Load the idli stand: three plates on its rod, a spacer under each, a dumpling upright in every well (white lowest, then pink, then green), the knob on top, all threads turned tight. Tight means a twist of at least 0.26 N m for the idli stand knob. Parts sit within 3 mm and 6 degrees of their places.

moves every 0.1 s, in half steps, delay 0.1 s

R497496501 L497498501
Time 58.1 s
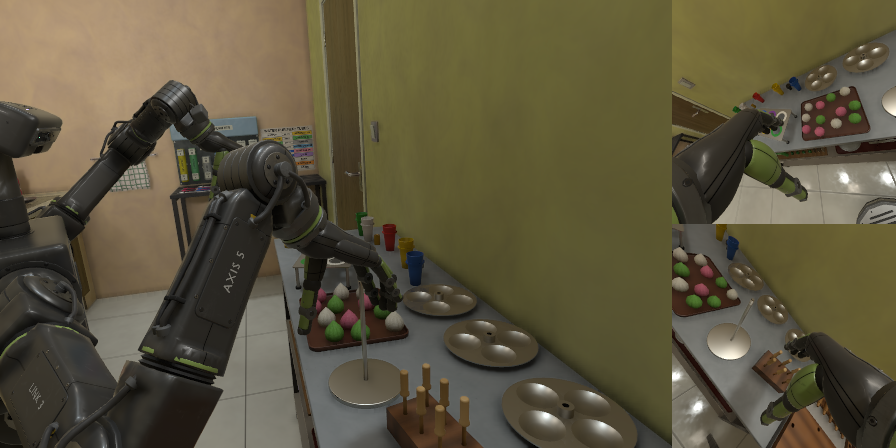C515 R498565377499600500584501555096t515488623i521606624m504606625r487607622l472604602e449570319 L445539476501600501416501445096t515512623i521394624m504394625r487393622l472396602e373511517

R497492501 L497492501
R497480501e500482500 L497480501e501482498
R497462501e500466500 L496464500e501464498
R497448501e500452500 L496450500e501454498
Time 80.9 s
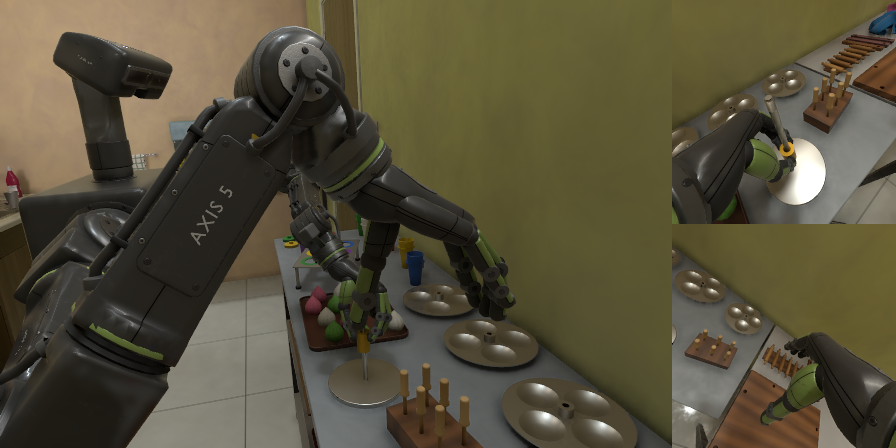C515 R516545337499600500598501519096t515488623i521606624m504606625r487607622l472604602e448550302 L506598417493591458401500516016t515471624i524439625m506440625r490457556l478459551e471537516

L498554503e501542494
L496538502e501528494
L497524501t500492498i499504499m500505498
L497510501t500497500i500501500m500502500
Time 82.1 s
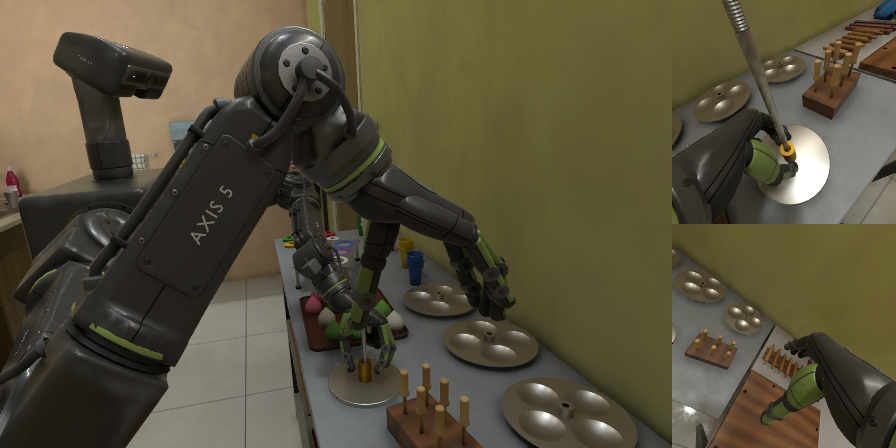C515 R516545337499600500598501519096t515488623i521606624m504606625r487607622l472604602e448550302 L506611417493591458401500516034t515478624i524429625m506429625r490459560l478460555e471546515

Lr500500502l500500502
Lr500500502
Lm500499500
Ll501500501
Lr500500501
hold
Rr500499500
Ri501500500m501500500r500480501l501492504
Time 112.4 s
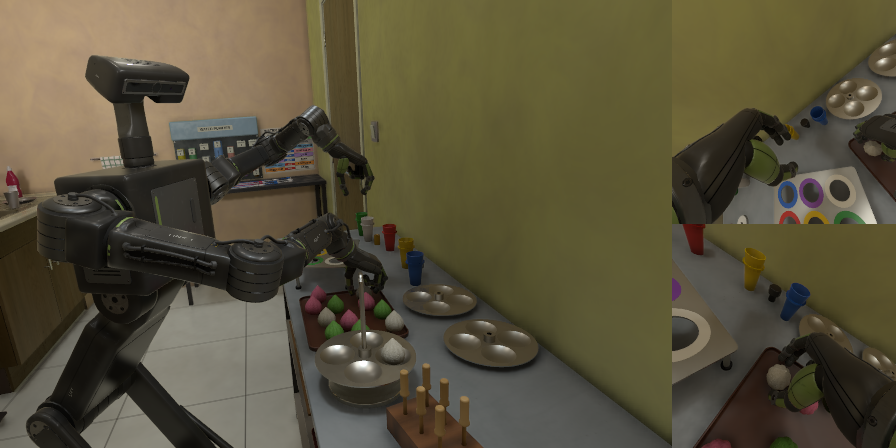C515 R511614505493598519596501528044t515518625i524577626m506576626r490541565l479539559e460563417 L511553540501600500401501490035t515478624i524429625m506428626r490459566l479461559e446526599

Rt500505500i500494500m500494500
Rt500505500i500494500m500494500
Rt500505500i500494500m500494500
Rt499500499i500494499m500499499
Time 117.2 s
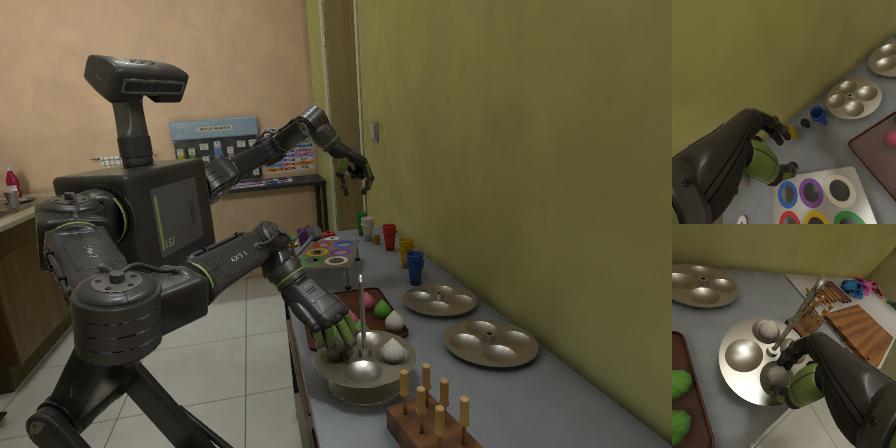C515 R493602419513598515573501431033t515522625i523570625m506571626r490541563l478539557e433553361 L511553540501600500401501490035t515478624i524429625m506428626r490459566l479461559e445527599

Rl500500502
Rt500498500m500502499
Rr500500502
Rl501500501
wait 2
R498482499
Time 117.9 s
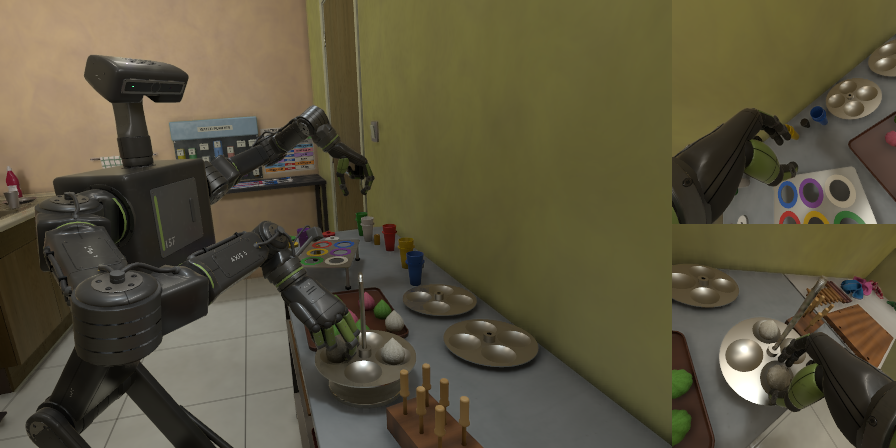C515 R493602419513598515573501431044t515517625i523576625m506576625r490541566l479539560e433553361 L511553540501600500401501490035t515478624i524429625m506428626r490459566l479461559e445527599

R497464501
R490450512497494501500
R483448527493486503500t500497500i500504500m500503500e520468513
R478466546491478506500e529470521
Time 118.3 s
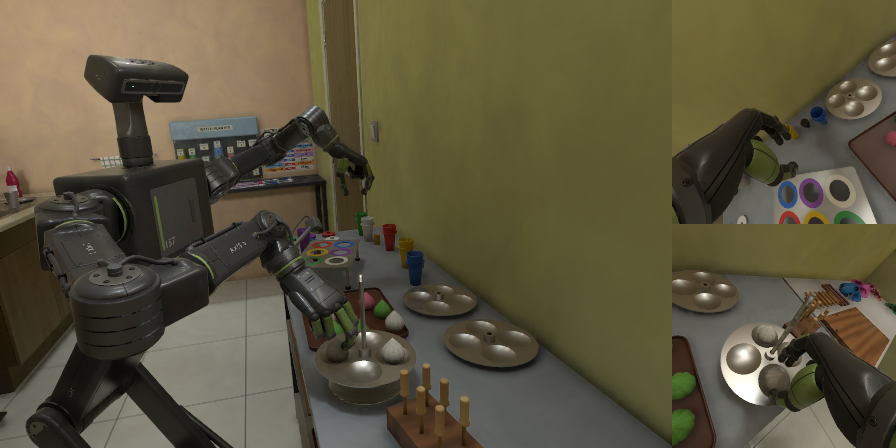C515 R492596420513598514574500432044t515517625i523576625m506576625r490541566l479539560e434551361 L511553540501600500401501490035t515478624i524429625m506428626r490459566l479461559e445527599

R481488561487472509500
R503500563485470509500
R527504559483468508500
R546504555482468505500
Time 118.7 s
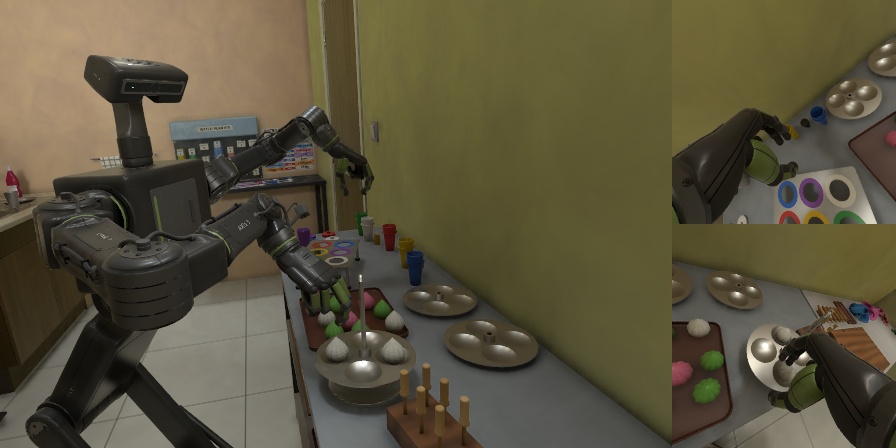C515 R490592432505600507585499448050t515515625i523579625m506579625r490541566l479539560e442546368 L511553540501600500401501490035t515478624i524429625m506428626r490459566l479461559e445527599

R556502554483468504500
R560504554483468504500
R560504552485468502500e536486556
R560504552485470502500
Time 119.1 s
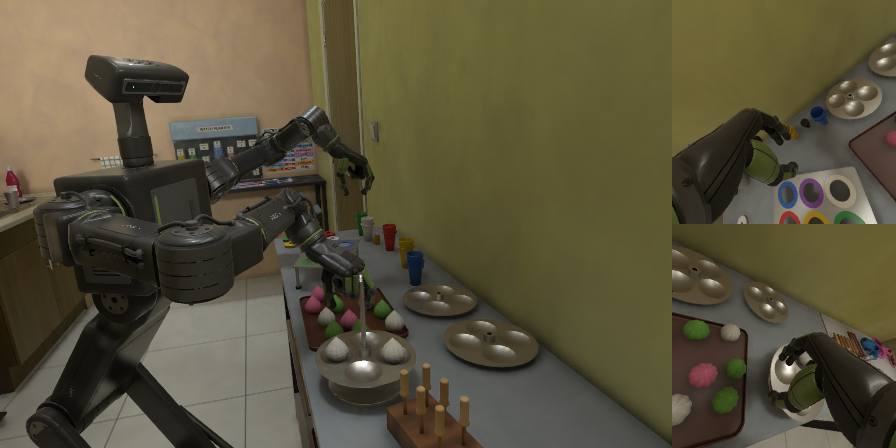C515 R501594444501600494595498470050t515515625i524580625m506579625r490541566l479539560e452545381 L511553540501600500401501490035t515478624i524429625m506428626r490459566l479461559e445527599

R561502550483470504500
R560504552483468504500
R558506551485468502500
R553514547486472500500
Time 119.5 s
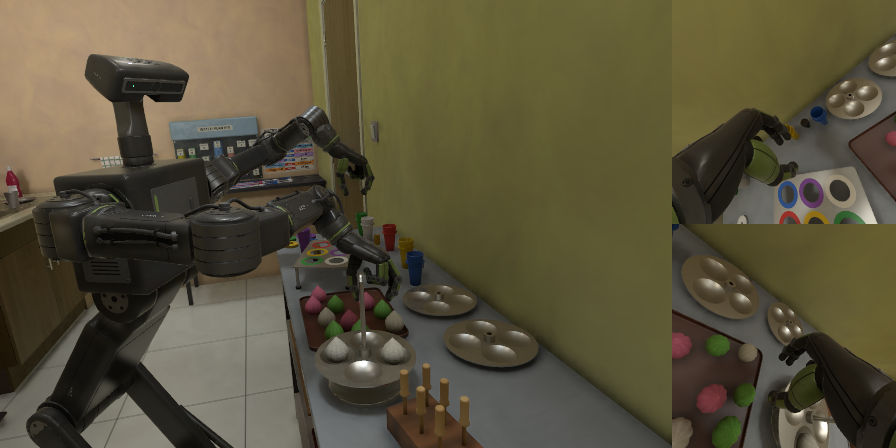C515 R515595455500598482600499493050t515515625i523580625m506579625r490541566l479539560e458542394 L511553540501600500401501490035t515478624i524429625m506428626r490459566l479461559e445526599

R548522540487476501500
R530528524493484500500
R511530509498492499500e504510517
R500520500
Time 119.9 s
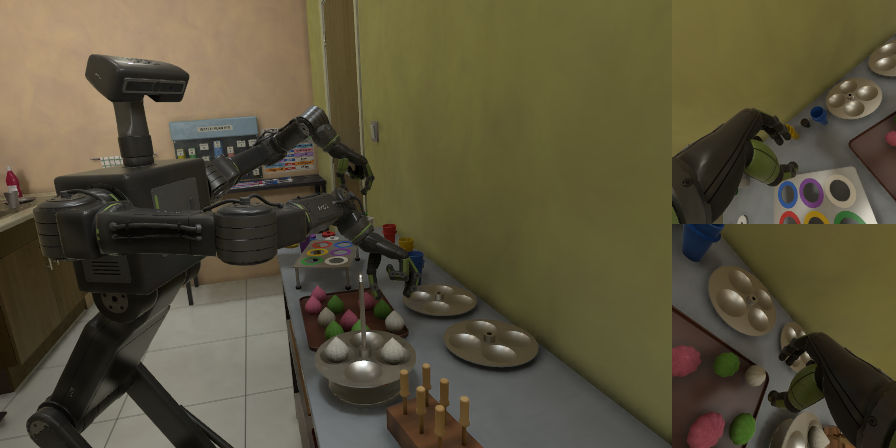C515 R525599463502596473599501511050t515515625i524580625m506579625r490541566l479539560e462544406 L511553540501600500401501490035t515478624i524429625m506428626r490459566l479461559e445526599

R498504496
hold
hold
R497512498500502500500
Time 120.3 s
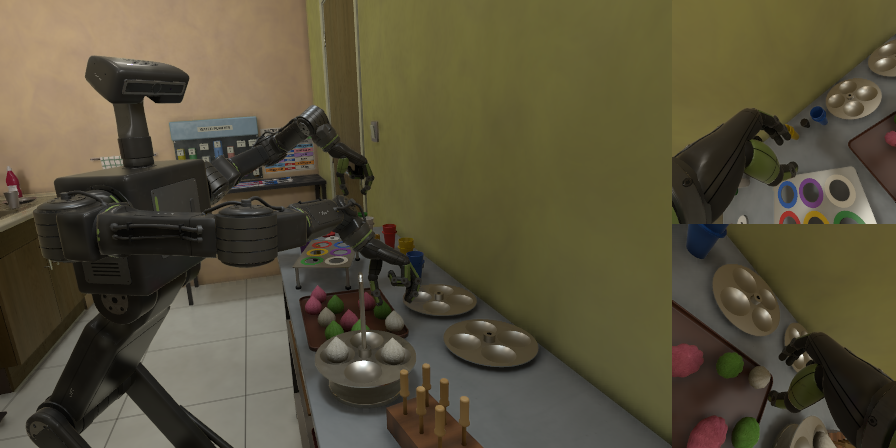C515 R525602463503596473599500512050t515515625i524580625m506579625r490541566l479539560e462544406 L511553540501600500401501490035t515478624i524429625m506428626r490459566l479461559e446527599

R498526496
R498540496
R498544499
R498538499
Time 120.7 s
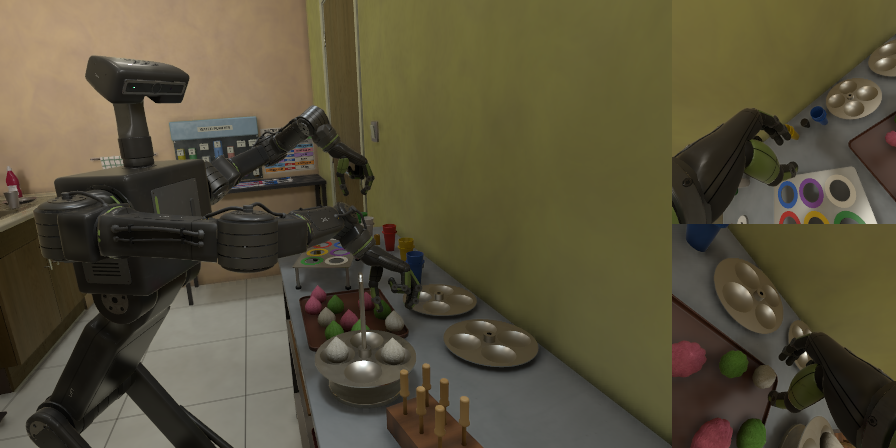C515 R525607463503596473599500511050t515515625i524580625m506579625r490541566l479539560e462547406 L511553540501600500401501490035t515478624i524429625m506428626r490459566l479461559e445527599

R498524499
R497510498
R496502500
hold
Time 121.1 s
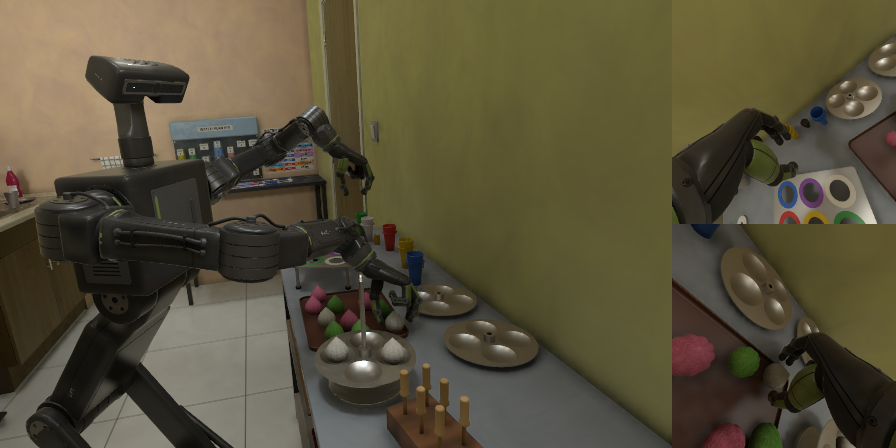C515 R525614463503596473599500511050t515515625i524580625m506579625r490541566l479539560e461551407 L511553540501600500401501490035t515478624i524429625m506428626r490459566l479461559e445527599

Rt500506500i500495500m500495500
hold
Rt500506500i500495500m500495500
Rt500505500i500495500m500495500
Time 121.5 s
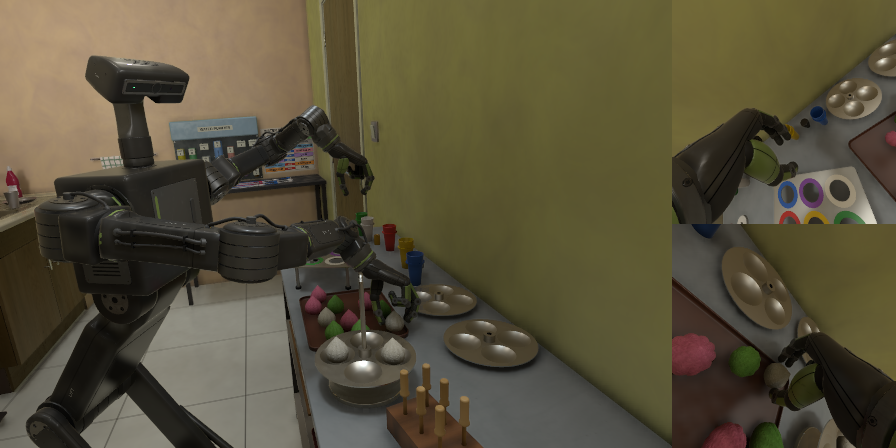C515 R525614463503596473599500511041t515519625i523575625m506575625r490541566l479539560e461551407 L511553540501600500401501490035t515478624i524429625m506428626r490459566l479461559e445527599

Rt500505500i500495500m500495500
Rt500505500i500495500m500495500
Rt500500499i500499500m500495500
Rm500495500
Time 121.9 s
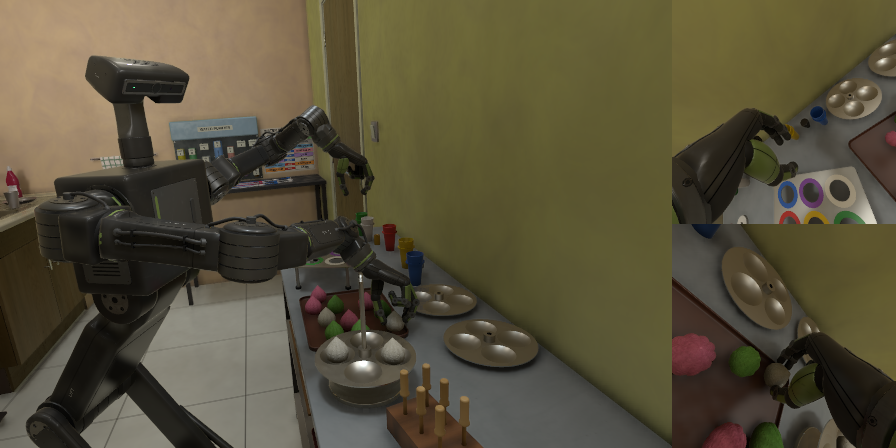C515 R525614463503596473599500511032t515523625i524571626m506569625r490541566l479539560e461551407 L511553540501600500401501490035t515478624i524429625m506428626r490459566l479461559e445527599

Rt500503499i500498499m500500499
Rt500507499i500497499r500500499l500500499
Rt500506500i500498500m500501500r500500498l500500498
Rr500500497
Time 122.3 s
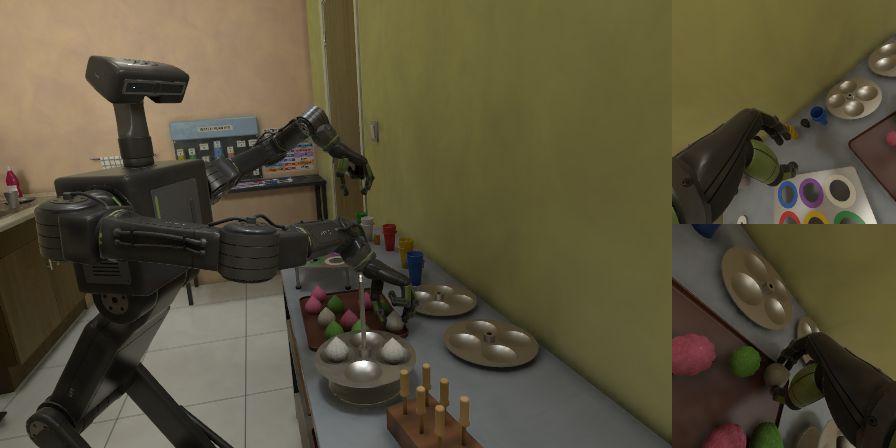C515 R525614463503596473599500511031t515524624i524571625m506569625r490541566l479539559e461551407 L511553540501600500401501490035t515478624i524429625m506428626r490459566l479461559e445527599

Rm500498500l500500498
hold
hold
R498484499
R498468499
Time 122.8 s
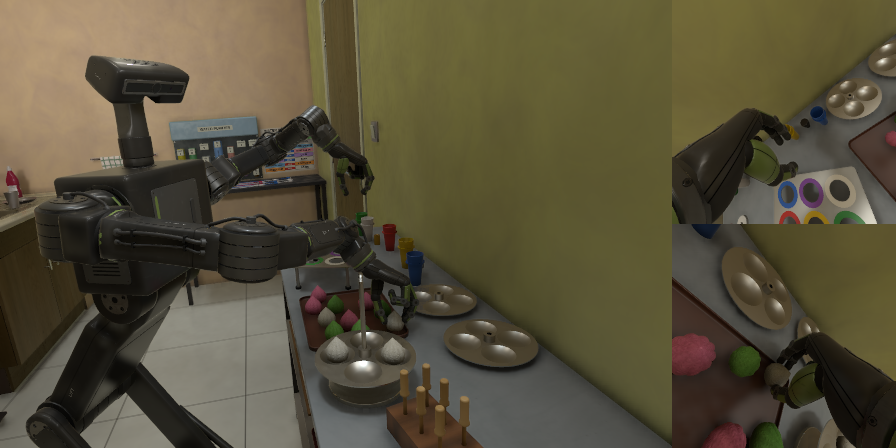C515 R525614463503596473599500511030t515524625i524571626m506568625r491541563l479539557e461551407 L511553540501600500401501490035t515478624i524429625m506428626r490459566l479461559e445527599

R499444497
R497428493e501456491
R486424477
R474434458497500501500
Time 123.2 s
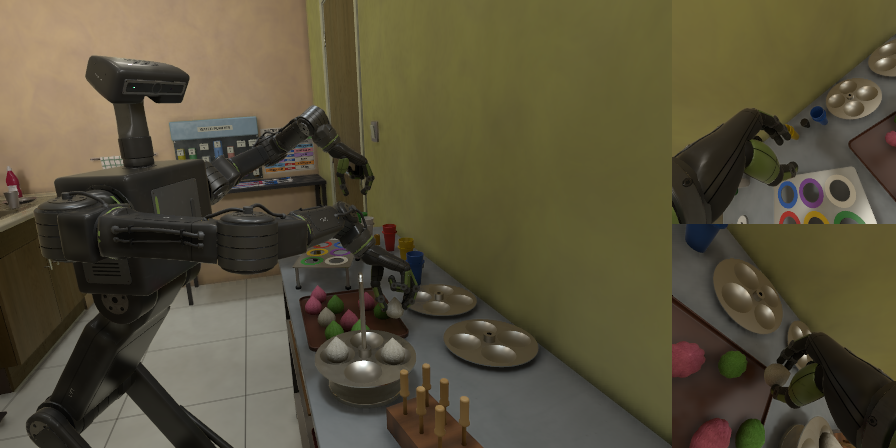C515 R525603463503596473599500511030t515524625i524571626m506568625r491541563l479539557e462545406 L511553540501600500401501490035t515478624i524429625m506428626r490459566l479461559e445527599

R462460436
R456482420
R451494413e461492412
R450496414e456494416
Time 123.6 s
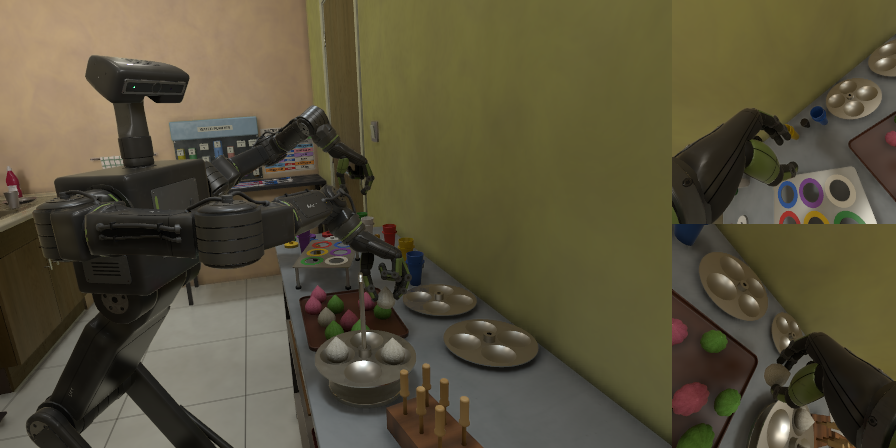C515 R519594450503596472599500511030t515525625i524570626m506568625r491541563l479539557e457540392 L511553540501600500401501490035t515478624i524429625m506428626r490459566l479461559e445526599

R453496421t502503499i500497499r499500499e456492427
R458500431
R472508454
R486516477
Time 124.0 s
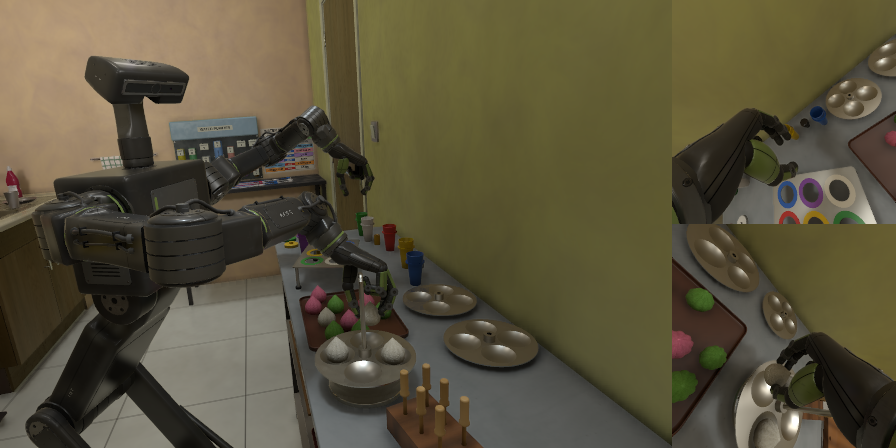C515 R509594433503596472599500511029t516525624i524570625m506568625r490540562l479539557e448539375 L511553540501600500401501490035t515478624i524429625m506428626r490459566l479461559e445527599

R494514491
hold
R498498499t499503500i499498500
hold
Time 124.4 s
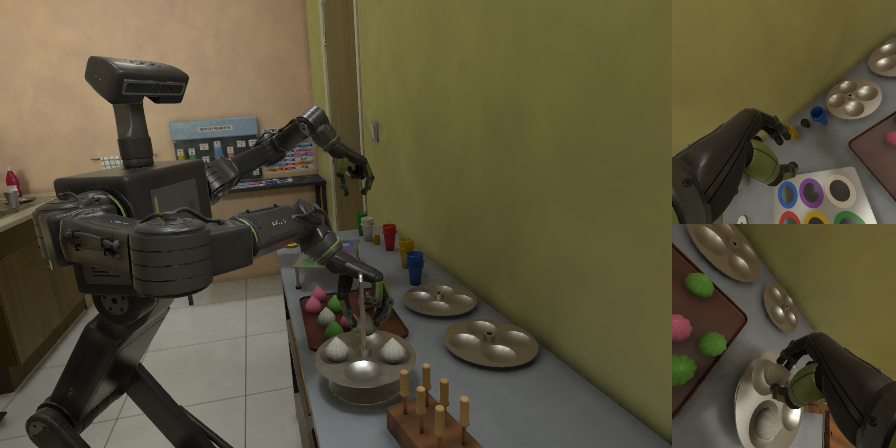C515 R507597430502596472599501511029t516525624i524570625m506568625r490540562l479539557e446540373 L511553540501600500401501490035t515478624i524429625m506428626r490459566l479461559e445527599

hold
hold
R498506499
R497514498501498498500
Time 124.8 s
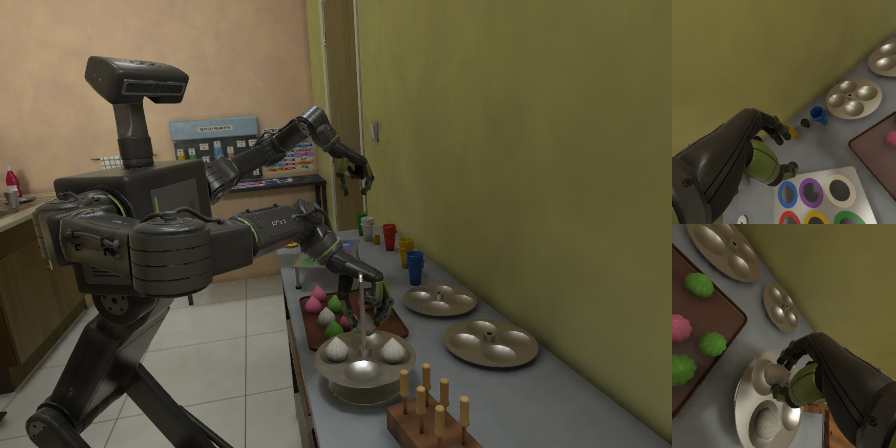C515 R507597430502596472599501511029t515525625i523570625m506568625r490540562l479539557e446540373 L511553540501600500401501490035t515478624i524429625m506428626r490459566l479461559e445527599

R497518498
R497516498
R497514498
R497512498t500502500
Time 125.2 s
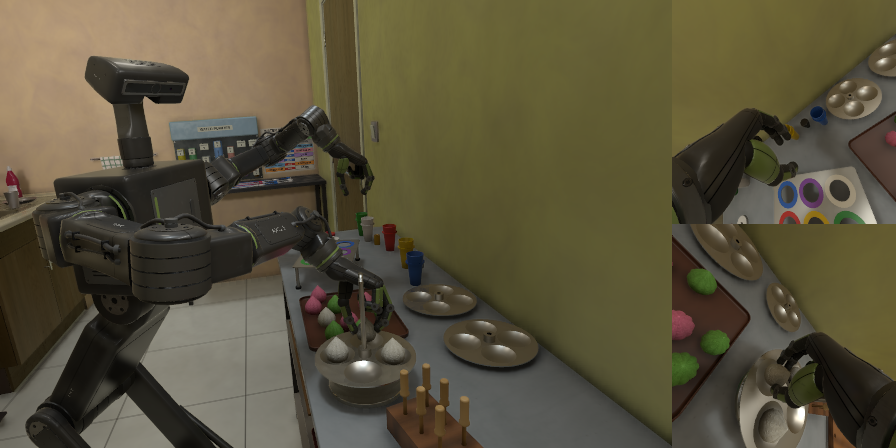C515 R507600430503596472599500512029t515525625i523570625m506568625r490540562l479539557e446542372 L511553540501600500401501490035t515478624i524429625m506428626r490459566l479461559e445527599

Rt500501500i500499500
Rt500499500i500501500m500501500
Rt500497500i500504500m500504500
Rt500495500i500506500m500506500
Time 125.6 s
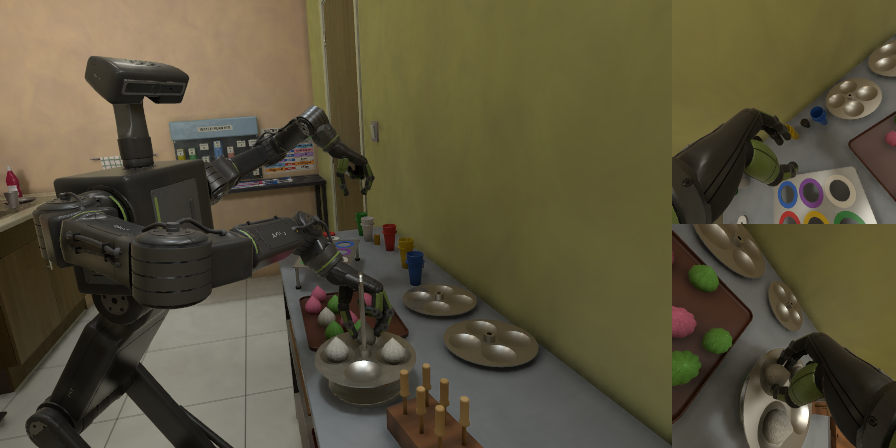C515 R507602430503596473599500512029t515524625i523570626m506568625r490540562l479539557e446544372 L511553540501600500401501490035t515478624i524429625m506428626r490459566l479461559e445527599

Rt500494500m500506500r500500502l500500501
Rm500504500l500500502
Rr500500502
Rm500501500r500500502
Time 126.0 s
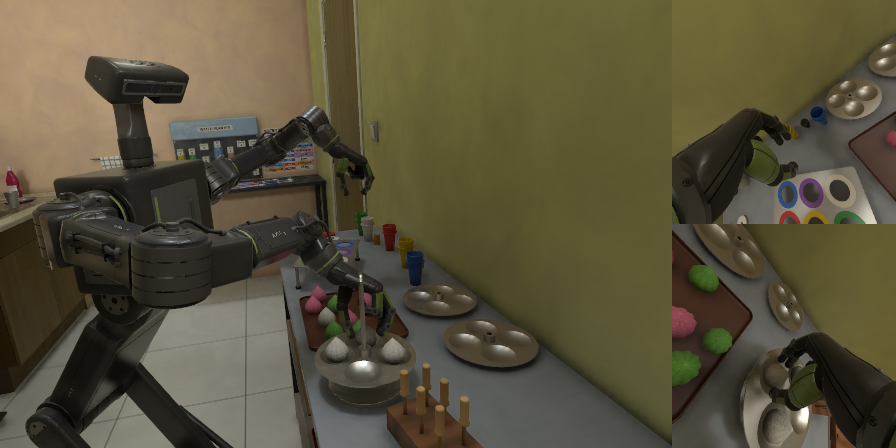C515 R507602430503596473599500512041t515519625i523576626m506575625r490540564l478539558e446544372 L511553540501600500401501490035t515478624i524429625m506428626r490459566l479461559e445527599

Rl501500501
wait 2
R498482499
R496466502502500501500
R489454517504494500500
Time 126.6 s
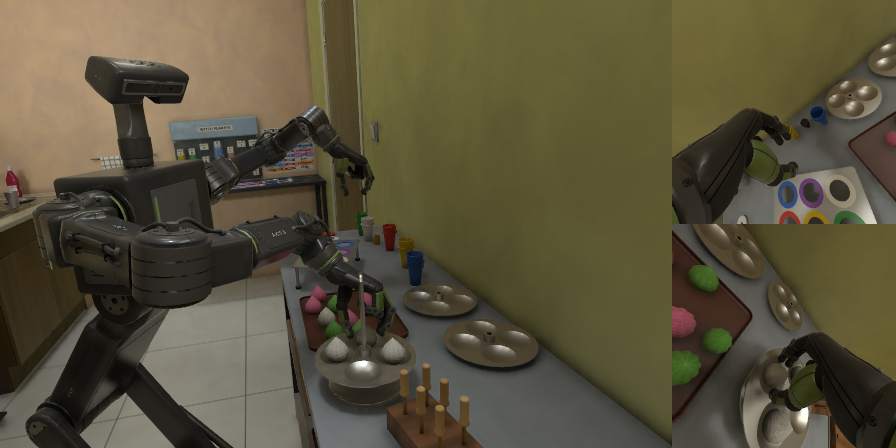C515 R507601430503596472599500512043t515518625i523576626m506575625r490540566l479539559e446543372 L511553540501600500401501490035t515478624i524429625m506428626r490459566l479461559e445527599

R478452536508486503500t500496500i500503500m500504500
R467472560512478503500e504484505
R460494579514472504500
R455506587516468505500
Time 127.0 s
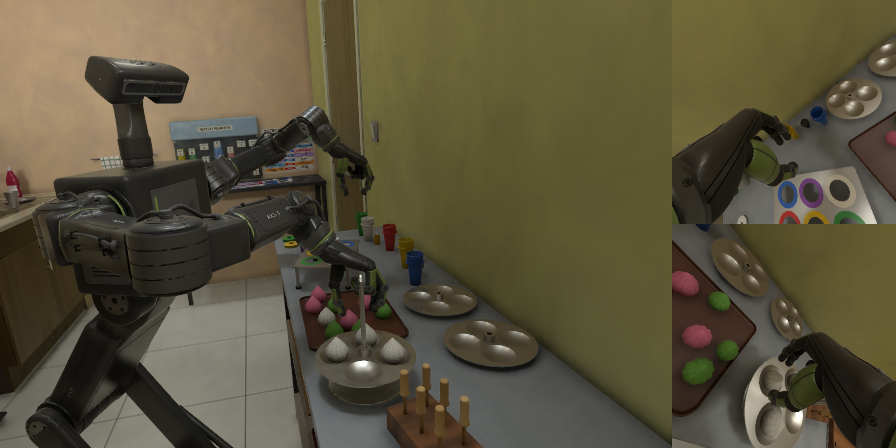C515 R503593438504598478598501521048t515515625i523578626m506579625r490540566l479539559e446539373 L511553540501600500401501490035t515478624i524429625m506428626r490459566l479461559e445527599

R456508588517468506500
R457508587517468506500
R456510586516468508500
R460516579515470507500
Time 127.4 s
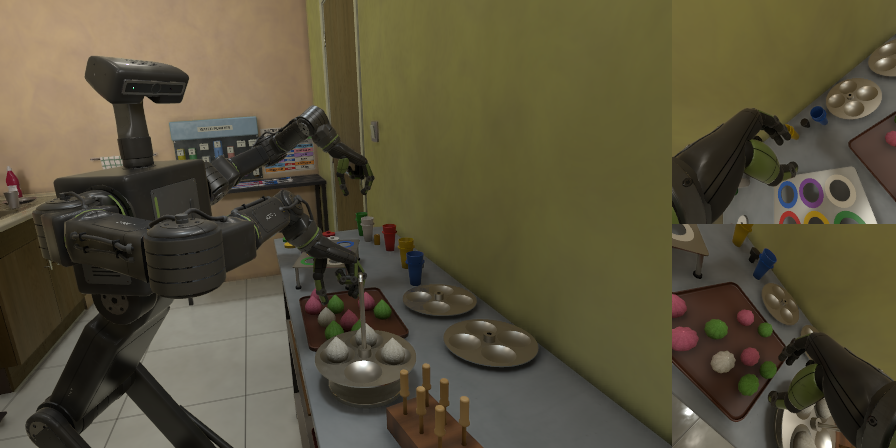C515 R494595458503600491590501544050t515514625i523579626m506579625r490540566l479539559e449543377 L511553540501600500401501490035t515478624i524429625m506428626r490459566l479461559e445527599

R466524566513476506500e515524526
R479530541508486505500e510520518
R490530515505494503500
R494520501502498501500
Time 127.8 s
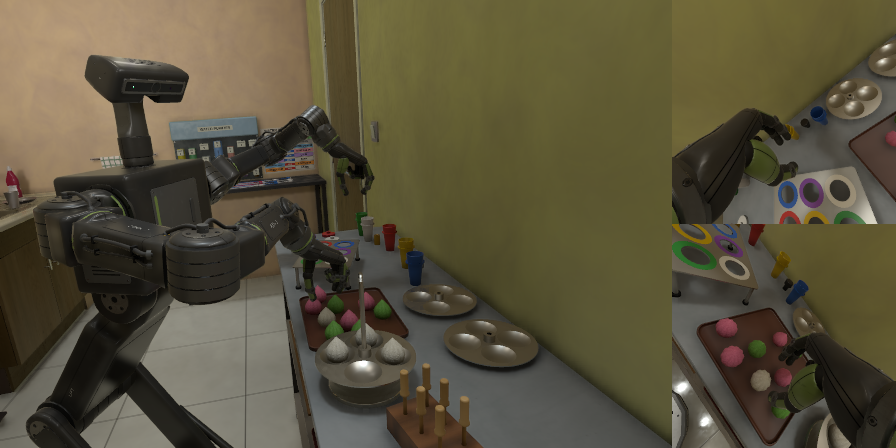C515 R487600472499600499581501559050t515514625i523579626m506579625r490540566l479539559e452547382 L511553540501600500401501490035t515478624i524429625m506428626r490459566l479461559e445527599

hold
hold
R498498499
R498500499
R498512499
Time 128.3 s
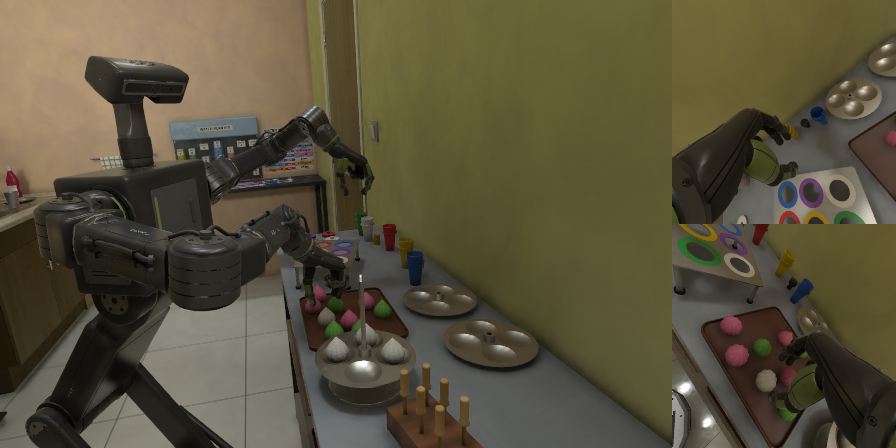C515 R487602473499600500580501560050t515514625i523579626m506579625r490540566l479539559e452549382 L511553540501600500401501490035t515478624i524429625m506428626r490459566l479461559e445527599

R498524499499500497500
R497536498
R497544498
R499538497
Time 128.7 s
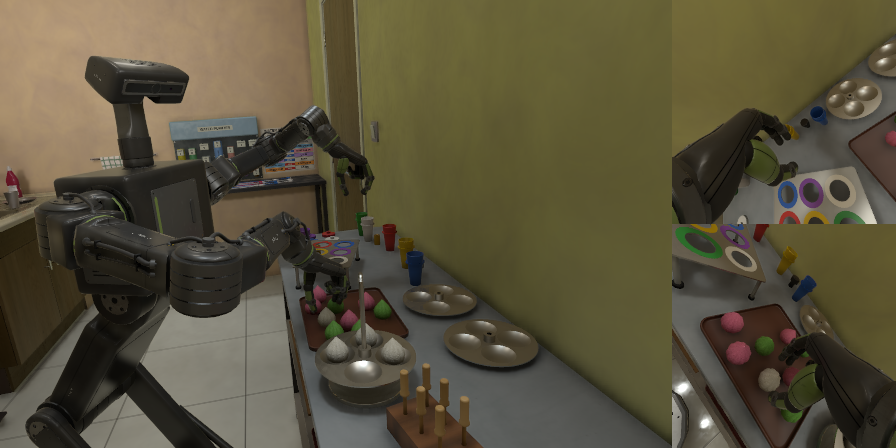C515 R487608473500600500580500560050t515514625i523579626m506579625r490540566l479539559e452553383 L511553540501600500401501490035t515478624i524429625m506428626r490459566l479461559e445527599

R498526499
hold
hold
R498498499
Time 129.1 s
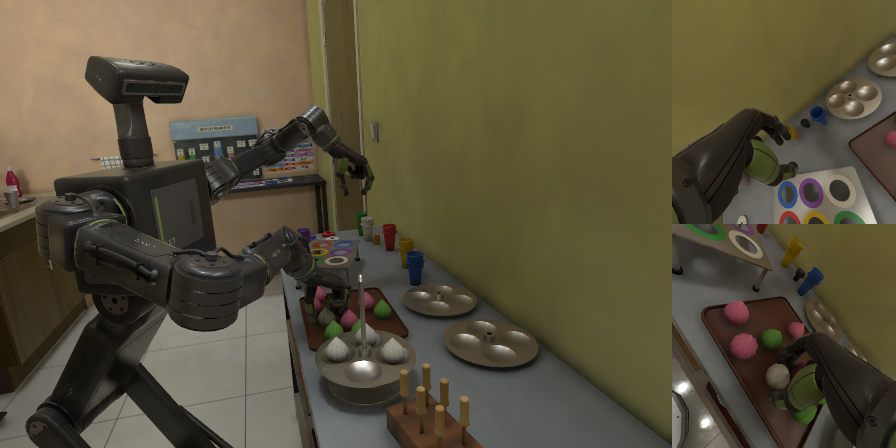C515 R487614473500600500580500560050t515514625i523579626m506579625r490540566l479539559e451557383 L511553540501600500401501490035t515478624i524429625m506428626r490459566l479461559e445527599

Rt500507500i500495500m500495500
hold
Ri500495500m500495500
Rt500505500i500494500m500495500
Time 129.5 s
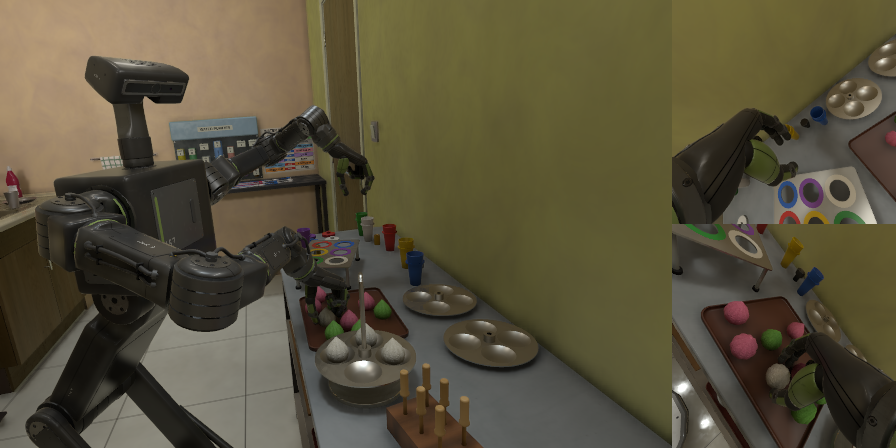C515 R487614473500600500580500560040t515520625i523574626m506575625r490540566l479539559e451557383 L511553540501600500401501490035t515478624i524429625m506428626r490459566l479461559e445527599

Rt500505500i500494500m500495500
Rt500505500i500494500m500495500
Rt500500499i500499499m500495500
Rt501504499i500497499m500499500
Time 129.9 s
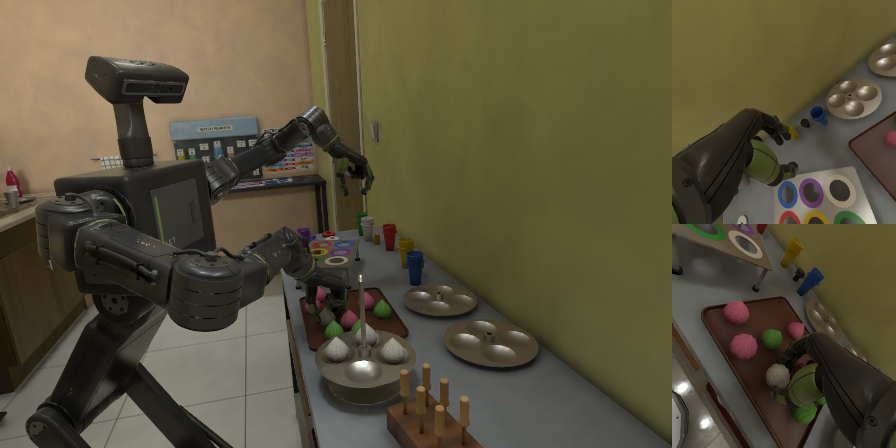C515 R487614473500600500580500560033t515522625i524570626m506570625r490540566l479539559e451557383 L511553540501600500401501490035t515478624i524429625m506428626r490459566l479461559e445527599

Rt501506499r500500499l500500499
Rr500500498l500500498
Rt500505499
Rm500499499r500500498
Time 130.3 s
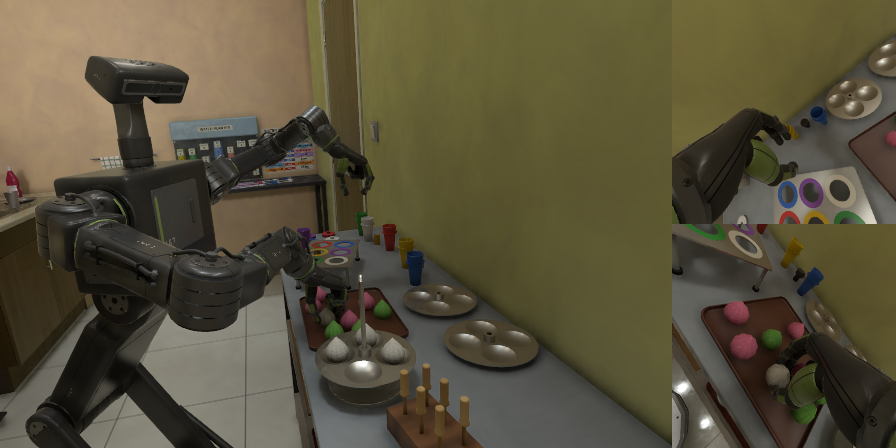C515 R487614473500600500580500560032t515523625i524570625m506570626r490540564l479539558e451557383 L511553540501600500401501490035t515478624i524429625m506428626r490459566l479461559e445527599

hold
hold
R497480498
R494462494
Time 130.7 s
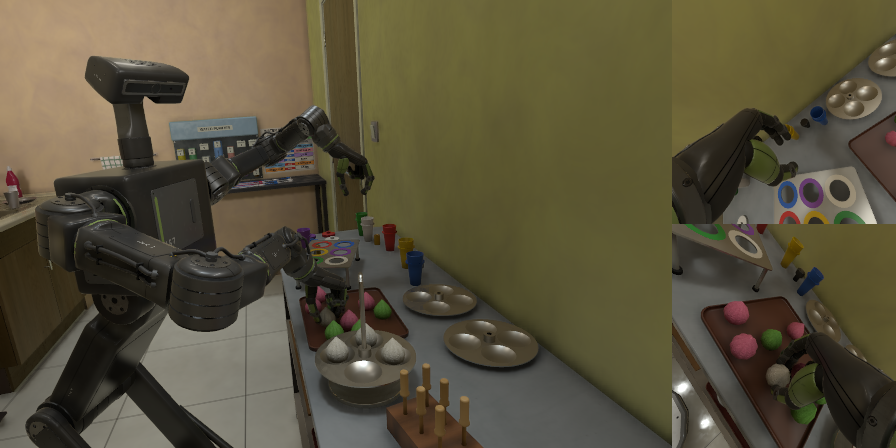C515 R487614473500600500580500560031t515524624i524570625m506570625r490540563l479539557e451557383 L511553540501600500401501490035t515478624i524429625m506428626r490459566l479461559e445527599

R486450473
R476448447500502500500e475458454
R468456423500504500500
R461470407500504500500
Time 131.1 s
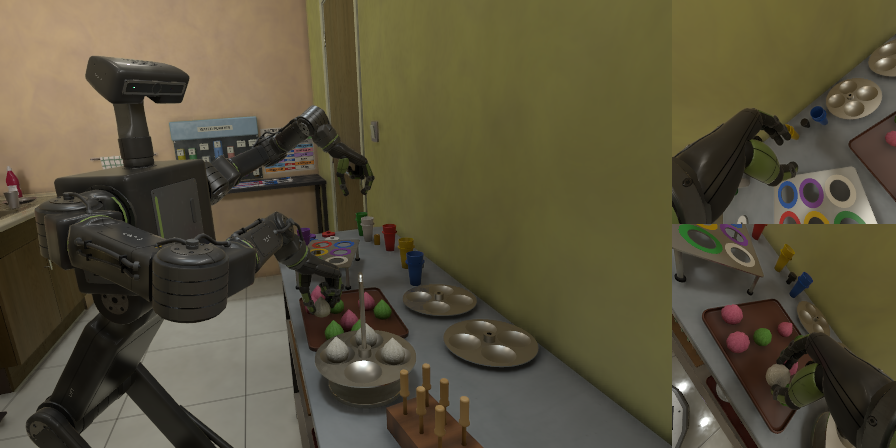C515 R484603465500600500581500559031t515524624i524569625m506570625r490540563l479539557e448551377 L511553540501600500401501490035t515478624i524429625m506428626r490459566l479461559e445527599

R456478401502504501500
R456478401502504501500
R457478402499504502500
R460478402499504502500e399472439
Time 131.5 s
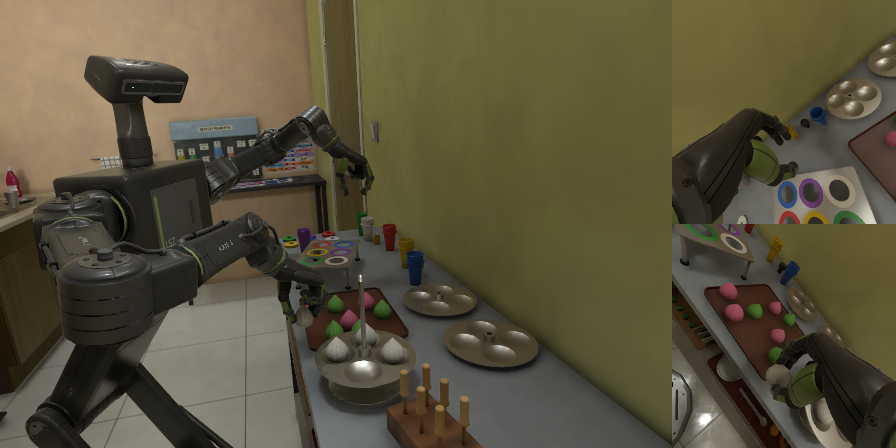C515 R475599444500600501583500556030t515524624i524569625m506570625r490540563l479539557e432547359 L511553540501600500401501490035t515478624i524429625m506428626r490459566l479461559e445527599

R463478401499504502500
R468480397500506500500
R481486396
R497490392499504502500
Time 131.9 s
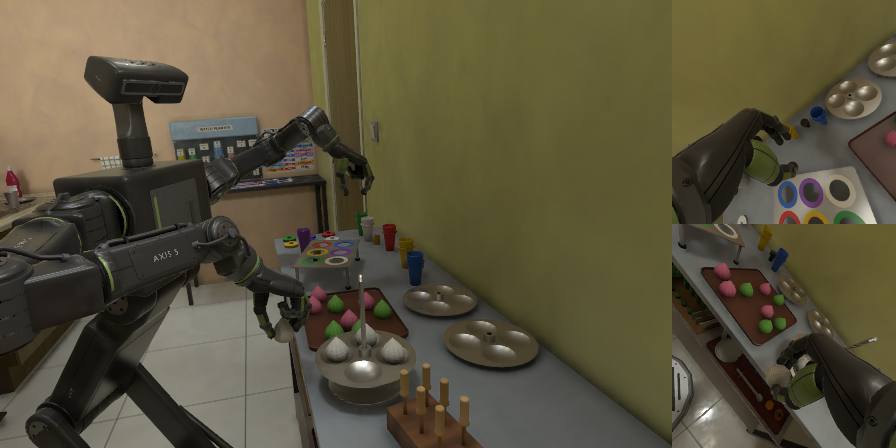C515 R468595422500600501585500553030t515524624i524569625m506570625r490540563l479539557e408542347 L511553540501600500401501490035t515478624i524429625m506428626r490459566l479461559e445527599

R513494393499506502500
R528496399
R553498423500504500500
R577498452500506500500e546494503
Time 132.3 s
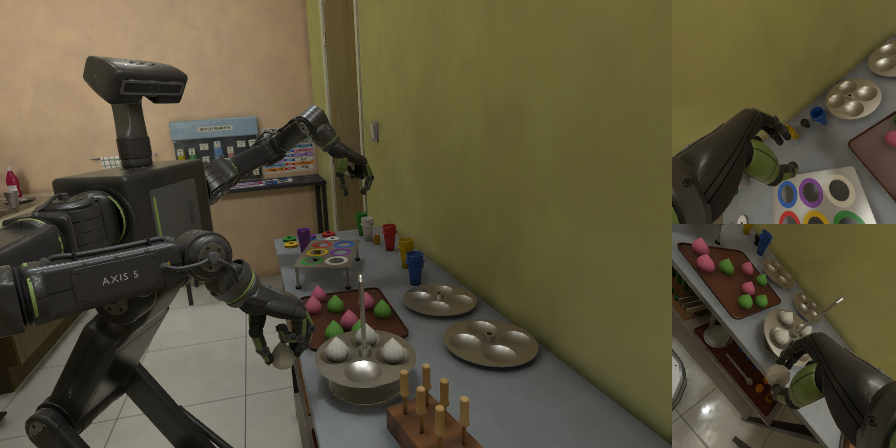C515 R473594400499600501587500550030t515524624i524569625m506570625r490540563l479539557e391542344 L511553539501600500401501490035t515478624i524429625m506428626r490459566l479461559e445527599

R592500492498506499500e581492513
R598498524498506499500
R594498538
R584500539498504499500
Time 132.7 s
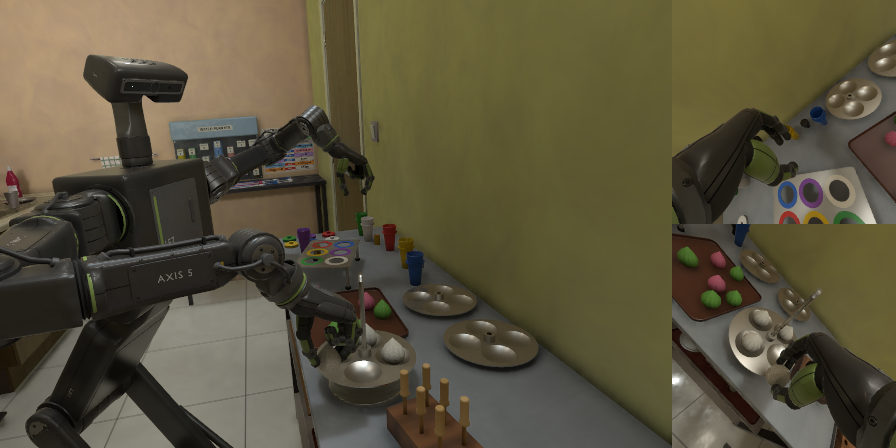C515 R493594400499600501589501546030t515525624i524569625m506570625r490540563l479539557e405541346 L511553539501600500401501490035t515478624i524429625m506428626r490459566l479461559e445526599

R556510528
R526518514
R507514504
hold
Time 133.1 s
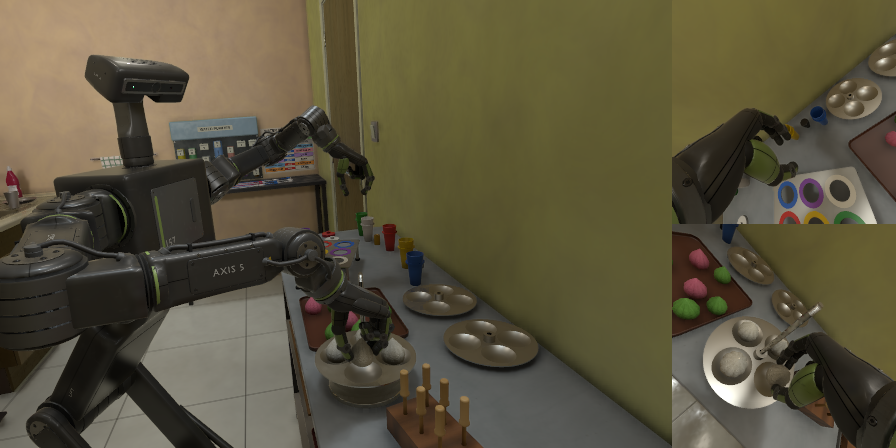C515 R504597405499600500589501545030t515525624i524569625m506570625r490540563l479539557e419542351 L511553540501600500401501490035t515478624i524429625m506428626r490459566l479461559e445527599

hold
hold
R497506501500502500500
R497516501
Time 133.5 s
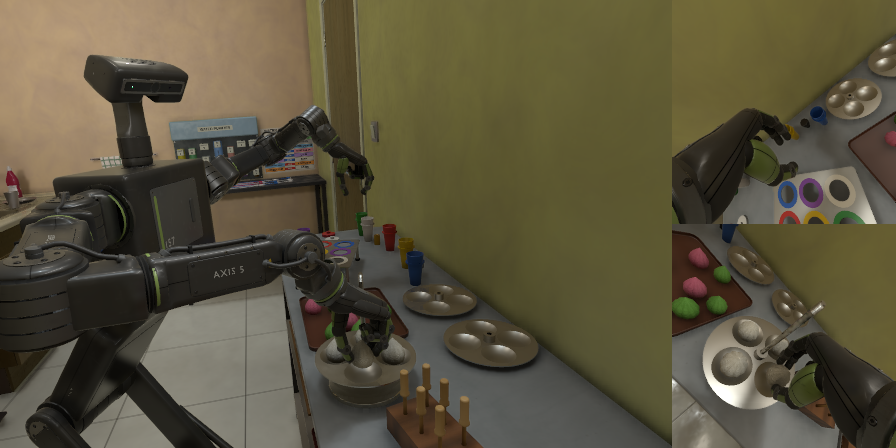C515 R504597405500600500589500545030t515525624i524569625m506570625r490540563l479539557e419542352 L511553540501600500401501490035t515478624i524429625m506428626r490459566l479461559e445527599

R497518501
R497516501501500498500
R497514501
R497512501t501502500l500500499
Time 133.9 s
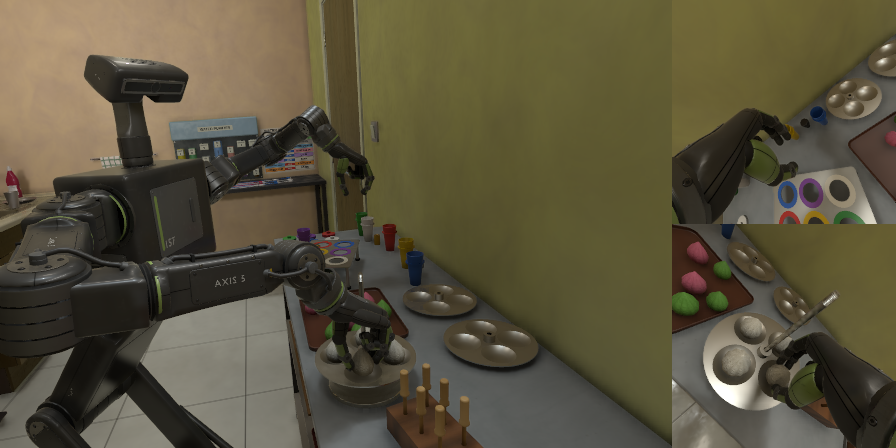C515 R504601405500600500590500544030t515525624i524569625m506570625r490540563l479539557e419544352 L511553540501600500401501490035t515478624i524429625m506428626r490459566l479461559e445527599

R498506499t500501500i500499500l500500499
Rt500499500i500501500m500501500l500500501
Rt500497500i500504500m500504500l500500501
Rt500495500i500505500m500506500
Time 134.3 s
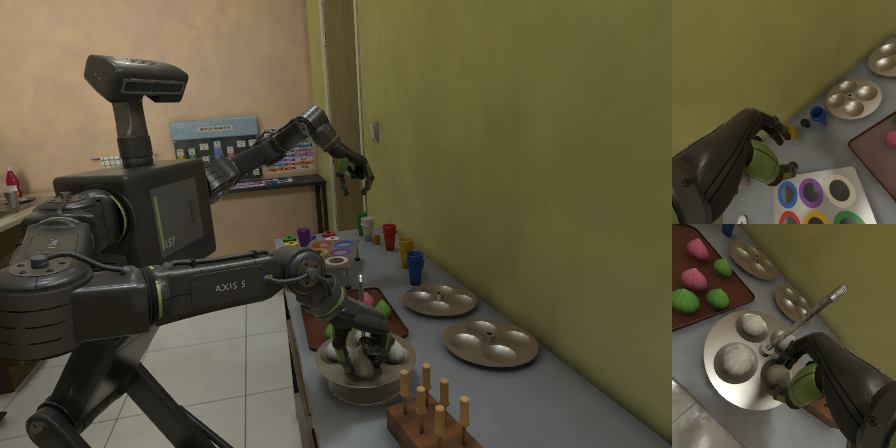C515 R504603405500600500590500544031t515524624i524570625m506570625r490540563l478539557e419545352 L511553540501600500401501490035t515478624i524429625m506428626r490459566l479461559e445527599

Ri500505500m500504500
Rt500497500r500500502l501500501
Rt500498500
Rr500500502l501500501
Rl500500501
